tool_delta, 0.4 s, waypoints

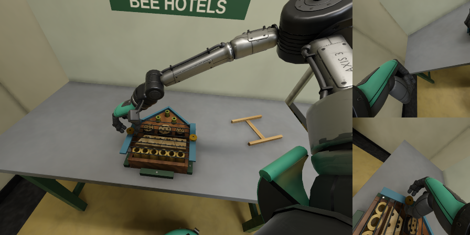R -153 395 338, 0 100 1, -98 0 21, 34, tips 15 22 124, 24 71 125, 6 71 125, -10 40 66, -21 39 59. L -471 237 80, 0 100 0, 32 0 -95, 0, tips 22 -44 80, 17 -48 125, 6 -43 74, -10 -41 66, -22 -39 60. Base. Head -28 39. Camera 509, 3 69 72, 100 -5 0

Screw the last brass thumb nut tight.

R499499501499500441499t500500500i500500500m500500500r500500500l500500500 L501500500t500500500i500500500m500500501r500500500l500500501 B500500500 E500500
